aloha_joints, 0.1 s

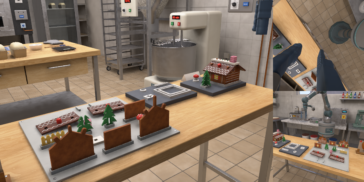R joints 64 19 105 0 56 -71, 250 -455 1150, 0 0 -100, -11 99 0, 50. Torso joints 277. Base. Camera 319 457 1236, 36 -87 -33, -93 -37 -3
[1.118, 0.328, 1.828, -0.004, 0.986, -1.231, 0.56, 0.277, 0.000, 0.000, 0.000]

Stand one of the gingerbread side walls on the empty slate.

[0.998, 0.283, 1.880, 0.005, 0.976, -1.316, 0.25, 0.277, 0.000, 0.000, 0.000]
